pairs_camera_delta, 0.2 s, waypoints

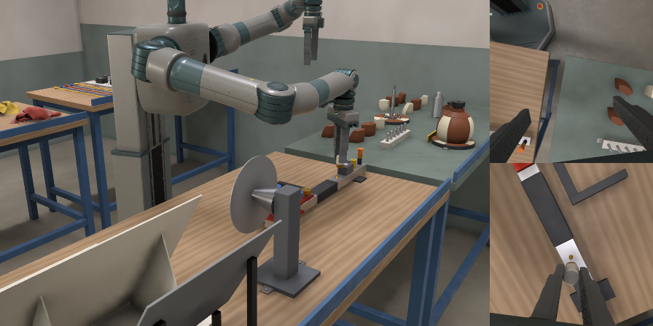R 316 -18 1661, 1 94 33, -31 -31 90, 24. L 260 -409 1978, 0 94 34, 31 -32 89, 128. Base. Camera 648, -1 -94 -33

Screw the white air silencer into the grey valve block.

R: position x=-1 y=+4 z=+1 rotation rx=+0.0 ry=+0.1 rz=-0.1 grip=-23 | L: position x=+0 y=+0 z=+1 | base forward=+0 left=+0 turn_left=+0.0
